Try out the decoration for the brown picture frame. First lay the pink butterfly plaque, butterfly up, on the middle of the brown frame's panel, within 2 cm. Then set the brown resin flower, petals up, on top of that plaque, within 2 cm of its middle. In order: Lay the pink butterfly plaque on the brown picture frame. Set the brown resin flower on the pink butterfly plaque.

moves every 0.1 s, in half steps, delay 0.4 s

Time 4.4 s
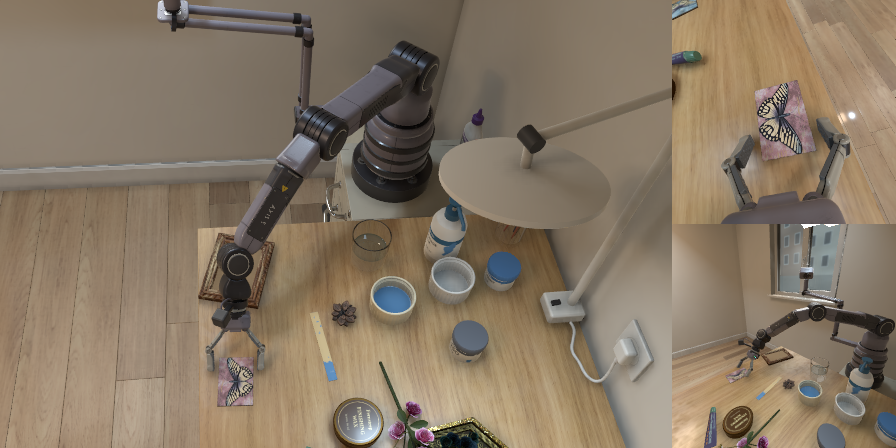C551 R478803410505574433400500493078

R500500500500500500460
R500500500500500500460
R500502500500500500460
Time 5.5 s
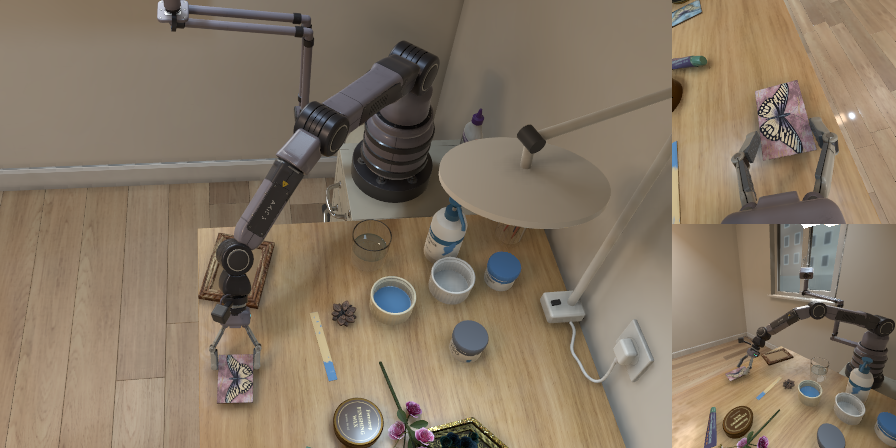C551 R478798410505574433400500493063

R488498601499508496500
R488500604499510498500
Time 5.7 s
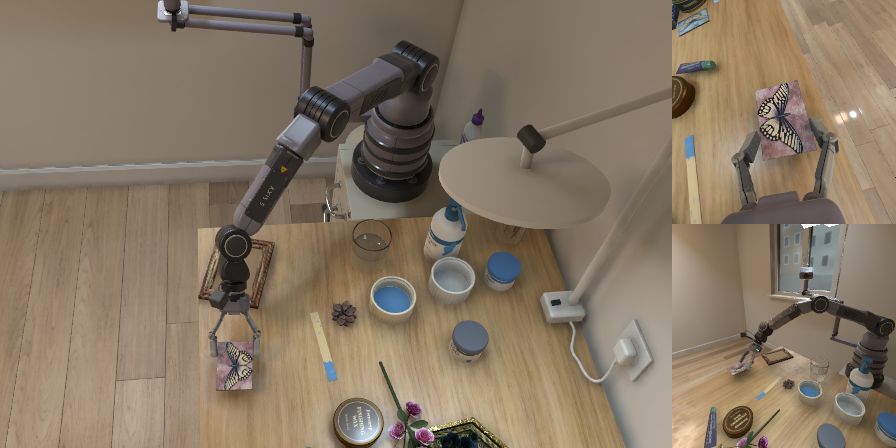C551 R478793415506574433400502494063

R489498603500510500500
R488498598500512503500
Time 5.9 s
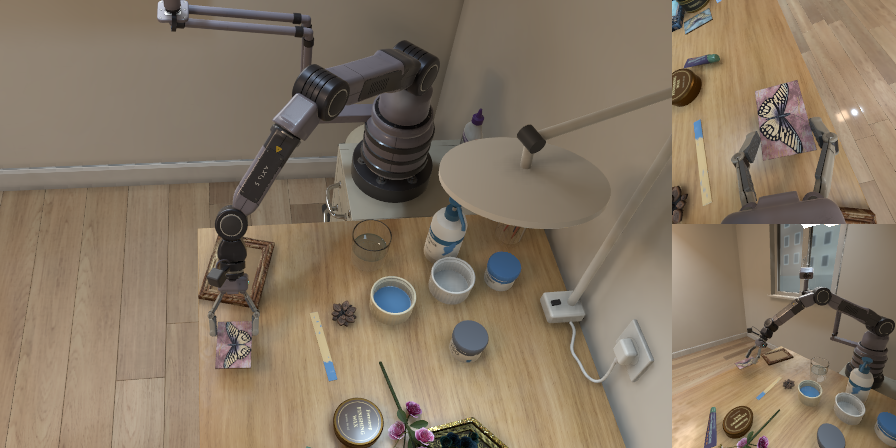C551 R476791425506574433400504495063

R488500593501512504500
R491500580502512506500
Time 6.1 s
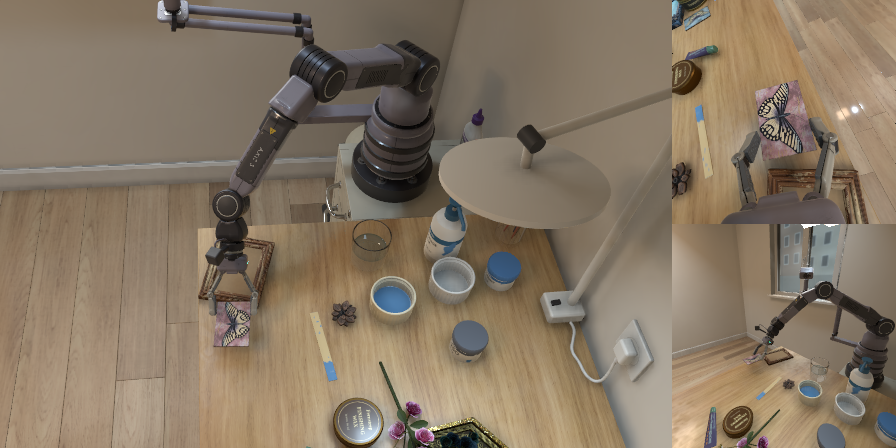C551 R475791436505573432400505498063

R493500565502510506500
R496500546504508505500
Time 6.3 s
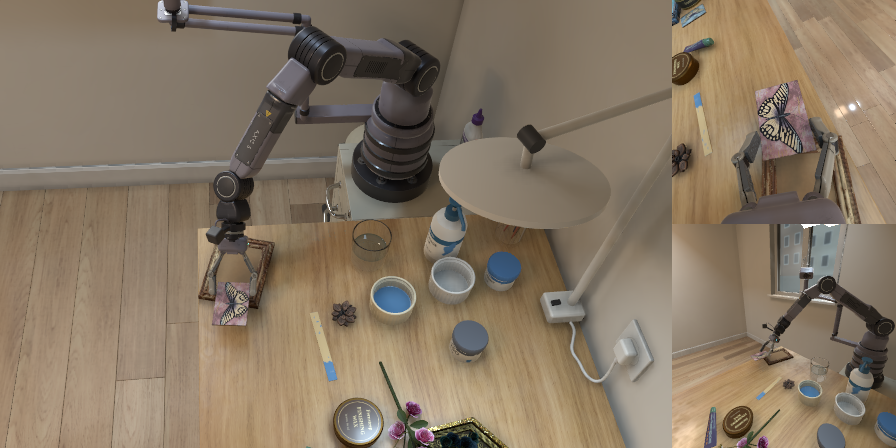C551 R474790446502573432400505502063

R495500531
R497498518501502502500
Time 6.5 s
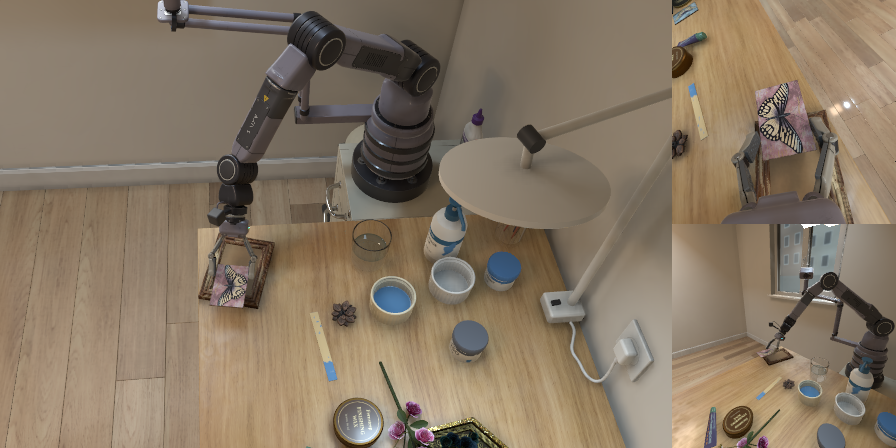C551 R473790456498573432400503507063

R498500510
hold
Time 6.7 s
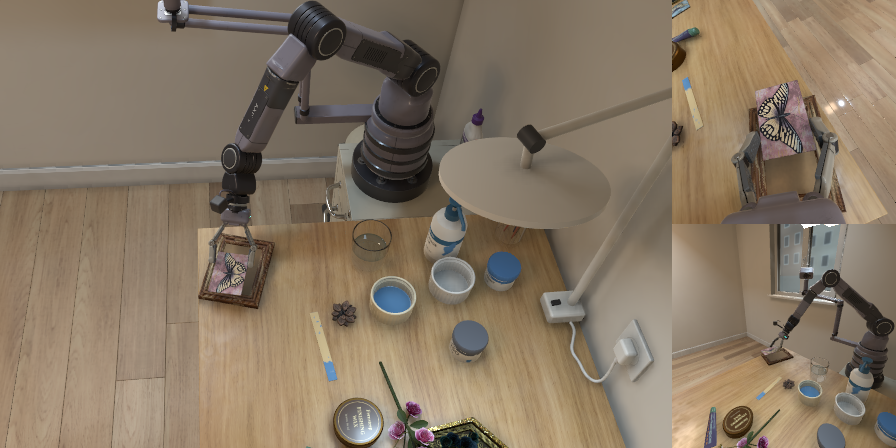C551 R472790462494574433401501511063

hold
R500500500
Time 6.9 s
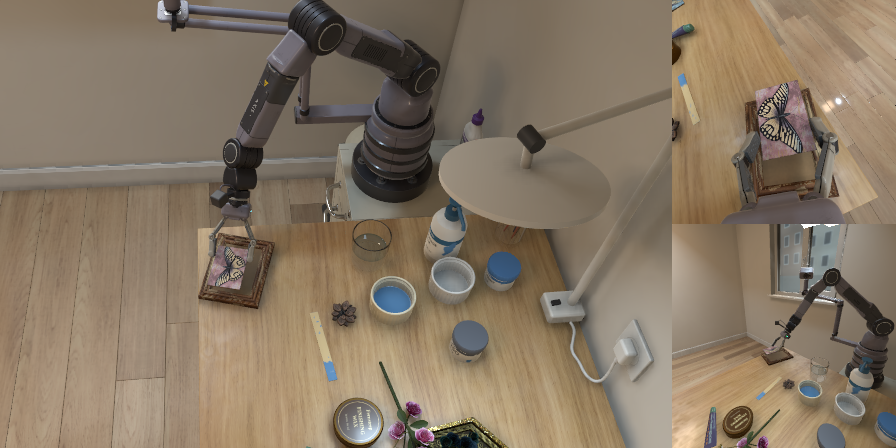C551 R471790465492574434401500512063

hold
hold
